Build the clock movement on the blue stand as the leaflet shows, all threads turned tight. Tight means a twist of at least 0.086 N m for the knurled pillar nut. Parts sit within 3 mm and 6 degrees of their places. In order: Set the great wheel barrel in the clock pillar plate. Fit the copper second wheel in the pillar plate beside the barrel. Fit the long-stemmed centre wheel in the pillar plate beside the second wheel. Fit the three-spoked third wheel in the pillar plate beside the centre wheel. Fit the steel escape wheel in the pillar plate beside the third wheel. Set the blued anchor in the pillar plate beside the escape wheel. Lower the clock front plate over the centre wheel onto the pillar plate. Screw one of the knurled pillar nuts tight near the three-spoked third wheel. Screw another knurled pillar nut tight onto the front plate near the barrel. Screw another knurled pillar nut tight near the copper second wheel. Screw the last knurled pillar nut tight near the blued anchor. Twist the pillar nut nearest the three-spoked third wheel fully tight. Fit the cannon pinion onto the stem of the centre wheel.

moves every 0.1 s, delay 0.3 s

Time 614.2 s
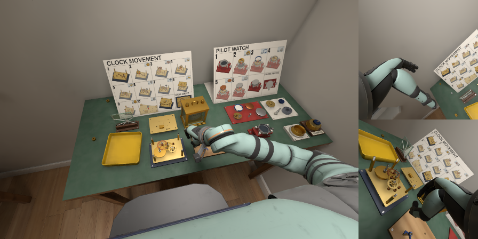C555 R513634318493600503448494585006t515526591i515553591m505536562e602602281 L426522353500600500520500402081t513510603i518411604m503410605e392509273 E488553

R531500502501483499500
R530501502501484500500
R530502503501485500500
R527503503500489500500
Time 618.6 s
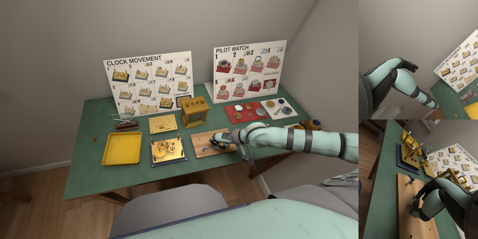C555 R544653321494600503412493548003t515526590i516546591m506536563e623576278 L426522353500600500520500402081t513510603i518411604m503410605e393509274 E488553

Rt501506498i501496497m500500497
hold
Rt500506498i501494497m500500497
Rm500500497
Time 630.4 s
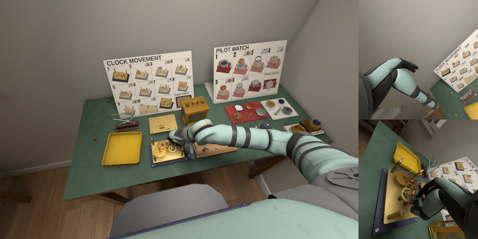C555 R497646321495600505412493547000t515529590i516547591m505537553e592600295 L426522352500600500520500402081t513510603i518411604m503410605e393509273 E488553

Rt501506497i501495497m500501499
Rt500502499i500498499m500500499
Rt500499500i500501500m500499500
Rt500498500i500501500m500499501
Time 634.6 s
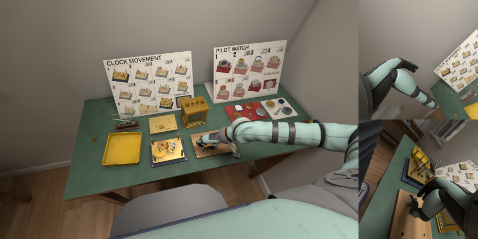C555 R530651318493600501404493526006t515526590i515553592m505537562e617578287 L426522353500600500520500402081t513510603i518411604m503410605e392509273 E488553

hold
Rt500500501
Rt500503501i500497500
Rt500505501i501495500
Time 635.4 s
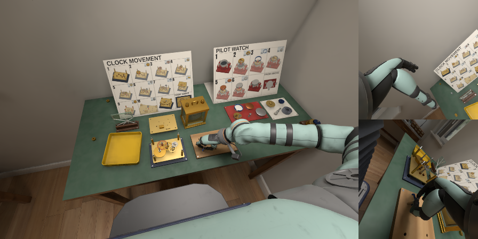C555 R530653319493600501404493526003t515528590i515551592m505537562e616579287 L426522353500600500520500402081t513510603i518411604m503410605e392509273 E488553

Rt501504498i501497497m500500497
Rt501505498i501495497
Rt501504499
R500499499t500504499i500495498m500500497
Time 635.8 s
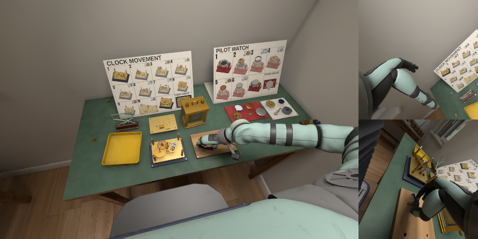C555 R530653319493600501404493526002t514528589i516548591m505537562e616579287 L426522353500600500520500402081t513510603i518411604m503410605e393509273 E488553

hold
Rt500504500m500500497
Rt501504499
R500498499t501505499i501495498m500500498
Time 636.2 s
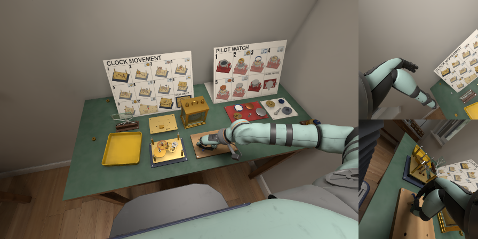C555 R530653318493600501404493526001t515529589i516547591m505537559e616579287 L426522353500600500520500402081t513510603i518411604m503410605e392509273 E488553

R499490499m500500498
R499479499i501494497m500500498
R496468500
R490461501t500506498i501494497m500501498
R479464503500498500500
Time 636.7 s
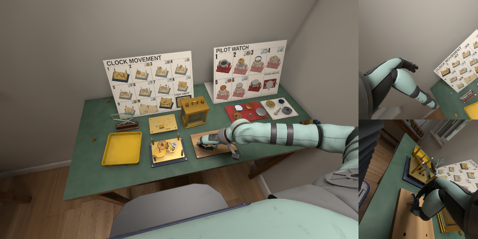C555 R530651318493600501404493526000t515529590i516547591m505537555e616578287 L426522353500600500520500402081t513510603i518411604m503410605e392509273 E488553

R468472505500496500500
R458482508500495500500
R452492509500495500500
R453497509500495501500
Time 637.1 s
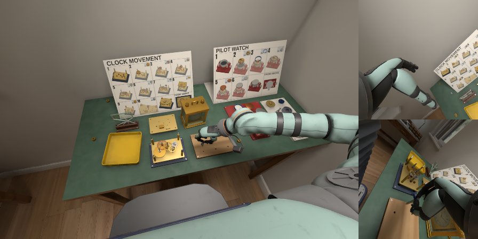C555 R525637320494600502403493525000t514529590i515547592m505538553e616572291 L426522353500600500520500402081t513510603i518411604m503410605e392509273 E488553

R458500507500495501500
R467503505500497500500
R476505503
R487509501
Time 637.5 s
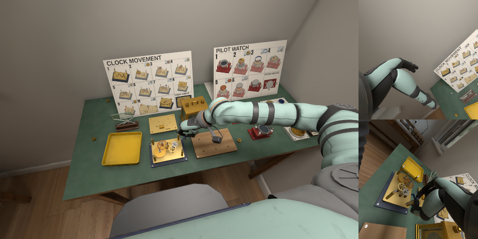C555 R506632324493600501402493517001t514529590i515547592m505538553e602578304 L426522353500600500520500402081t513510603i518411604m503410605e393509273 E488553

R495513500
R499512499
R501508499
R501504499
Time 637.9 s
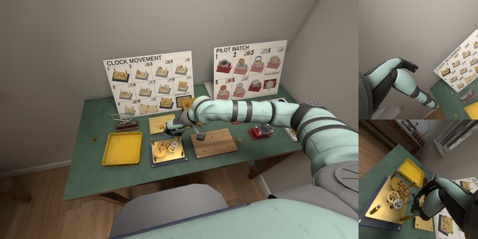C555 R495636326494600500401494514001t514529590i515547592m505538553e592583308 L426522352500600500520500402081t513510603i518411604m503410605e393509273 E488553

R500502499
hold
hold
hold
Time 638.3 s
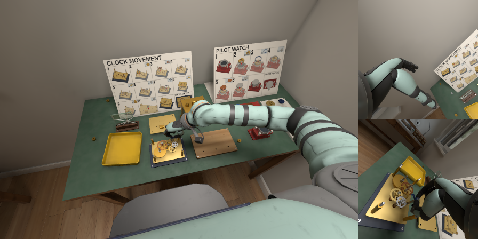C555 R494640326493600500401493515001t514529590i515547592m505538553e591586307 L426522352500600500520500402081t513510603i518411604m503410605e393509273 E488553

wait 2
R500502499501501499500
R500505499501504498500
R500507498501506497500
R499508498501506497500
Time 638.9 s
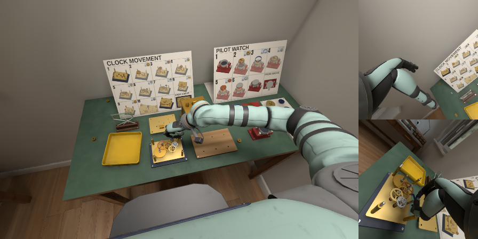C555 R494640326493600500401493515001t514529590i515547592m505538553e591586307 L426522352500600500520500402081t513510603i518411604m503410605e393509273 E488553

R500508499501504498500
R500506499
R500504499
R501503499
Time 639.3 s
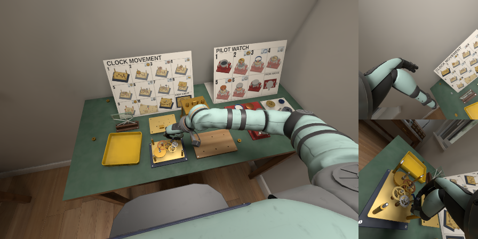C555 R494644326497600502402497522001t514529590i515547592m505538553e589589306 L426522352500600500520500402081t513510603i518411604m503410605e393509273 E488553

hold
hold
hold
Rt501503499i501497499
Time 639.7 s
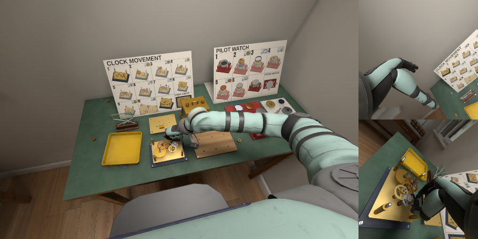C555 R494647326498600502403497523000t514529590i515547592m505538553e589591305 L426522352500600500520500402081t513510603i518411604m503410605e393509273 E488553

Rt501500500i500499500
Rt500499500i500501500
Rt500498500i500502500
Rt500497500i500503499
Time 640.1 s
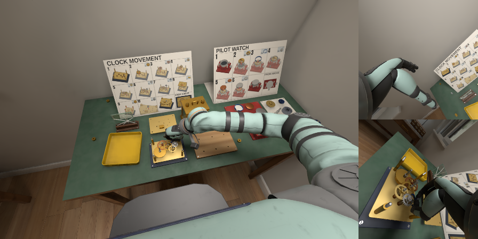C555 R494647326498600502403497523001t514529590i516547592m505538553e589591305 L426522352500600500520500402081t513510603i518411604m503410605e393509273 E488553

Rt500497501i500503500
Rt500496501i499503500
Rt500496500
R500494500t500496500
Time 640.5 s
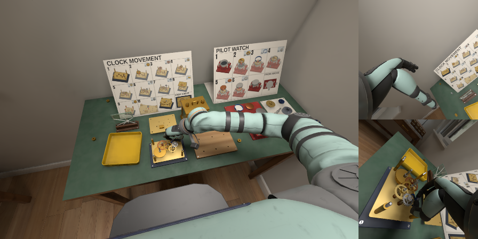C555 R494647326498600502403497523004t514527589i516549591m505538553e589591305 L426522352500600500520500402081t513510603i518411604m503410605e393509273 E488553

R499486500
R497482504500503500500t500501501i500502500m500499503
R494484509500509502500t501503500m500500505
R492489512501513503500m500500505
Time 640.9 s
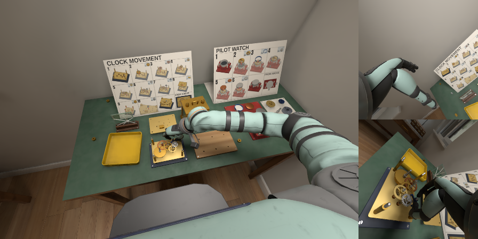C555 R494645326498600502403497523009t514523590i515552592m505538553e589590305 L426522352500600500520500402081t513510603i518411604m503410605e393509273 E488553

R493493511501516504500t501501500m500500505
R494496509502517504500m500499504
R494497509502518504500m500499504
R494498509502518504500
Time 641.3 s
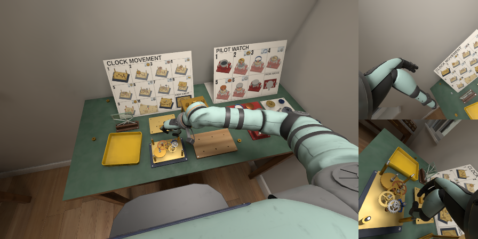C555 R492640330496600503407495537008t515525590i515554592m505538558e587590306 L426522352500600500520500402081t513510603i518411604m503410605e393509273 E488553

R494499508503517503500
R494499509503517503500
R494498509503518503500
R494498508504518503500
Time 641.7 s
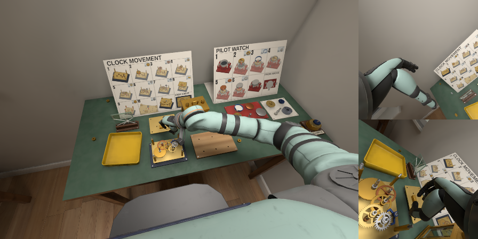C555 R489639335491599507421488560007t515525590i515554592m505536562e584597302 L426522352500600500520500402081t513510603i518411604m503410605e393509273 E488553

R494499508504518503500
R493500508504518502500
R493500508504517502500
R493500508504517502500
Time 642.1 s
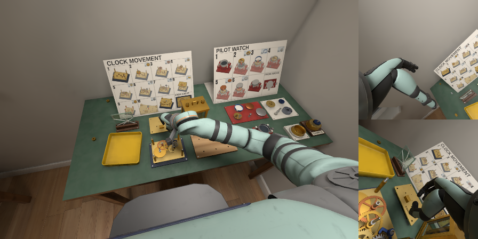C555 R486639339489598514440482578007t515525590i515554592m505536562e578606297 L426522352500600500520500402081t513510603i518411604m503410605e393509273 E488553

R493500509504517502500
R493502510504516501500
R492504511504514501500
R493508509503510501500
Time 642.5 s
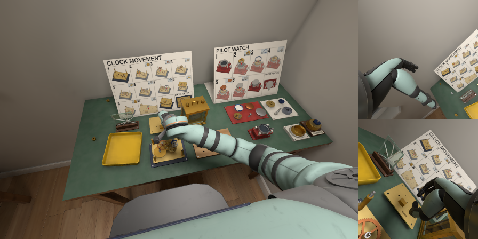C555 R483640344491597522464476590007t515525590i515554592m505536562e567612291 L426522352500600500520500402081t513510603i518411604m503410605e393509273 E488553

R496514505e492499502
R499515501e499498503
R502511499e501499501
R502507498
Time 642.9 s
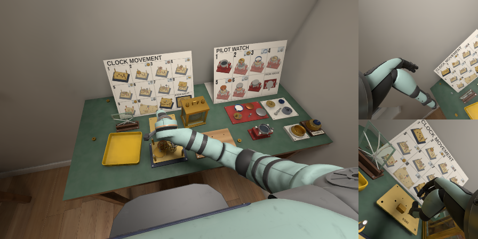C555 R480643349494596527481472594007t515525590i515554592m505536562e557615288 L426522352500600500520500402081t513510603i518411604m503410605e393509273 E488553

R501503499500500500500
hold
R501499499
hold
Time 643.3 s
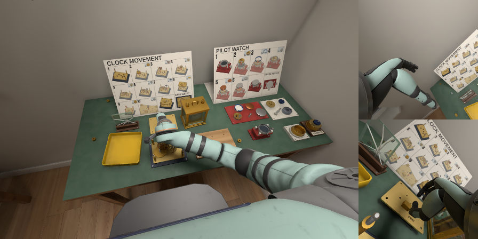C555 R480648349494596528481472594007t515525590i515554592m505536562e557615288 L426522352500600500520500402081t513510603i518411604m503410605e393509273 E488553

R501499500
hold
hold
hold
Rt500500501i500501501m500500501
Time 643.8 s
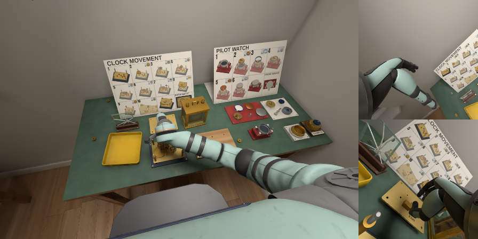C555 R480648349494596527481472594007t515525590i515554592m505536562e557615288 L426522352500600500520500402081t513510603i518411604m503410605e393509273 E488553

Rt500494507i499508508m499501510
Rt500484513i499521513m499508527
Rt501470513i501530511m498532540
Rt499473507i501525504m499550532
Rt498480500i504514499m499546516
Rt498490498i503505499m500524503
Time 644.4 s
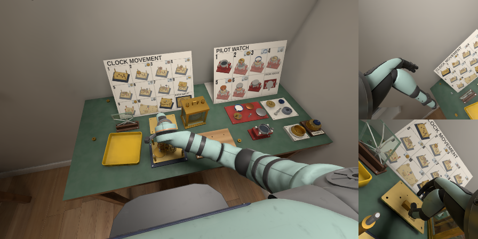C555 R480648349494596527481472594013t515522594i514559597m505536568e557615288 L426522352500600500520500402081t513510603i518411604m503410605e393509273 E488553

Rt498495499m500511500
Rm500504500
hold
Rt500501500i500499500m500500499
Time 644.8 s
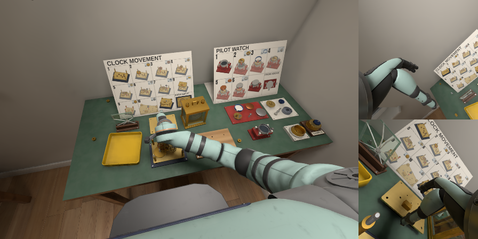C555 R480648349494596527481472594080t514492604i517586605m503586605e557615288 L426522352500600500520500402081t513510603i518411604m503410605e393509273 E488553

R501501498t500506501i500493501m500494500
R501504496t500512501i500488500m500488500
R500506496t500515501m500487500
R500507496t500513500m500488500
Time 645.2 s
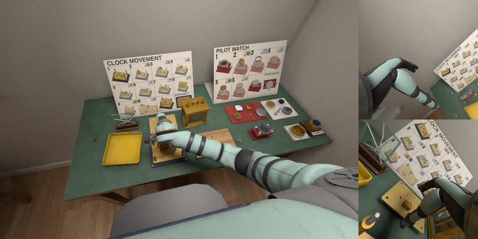C555 R480649349494596528481472594080t513490603i517586605m503589605e557615288 L426522352500600500520500402081t513510603i518411604m503410605e393509273 E488553

R501508496t500511500i500494499m500489500
R501508498t500506500m500495500
R501508499t500504500i500494500m500495500
R501507499t500504500i500498500m500499500
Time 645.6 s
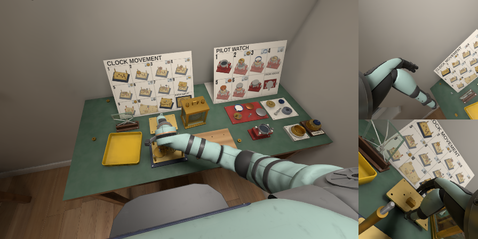C555 R480652348494596528481472594056t513506605i517575605m503574605e557616287 L426522352500600500520500402081t513510603i518411604m503410605e393509273 E488553

R501506499t500499500
R500504499t500503500i500497500m500499500
Rt500499500i500499500
R501499499
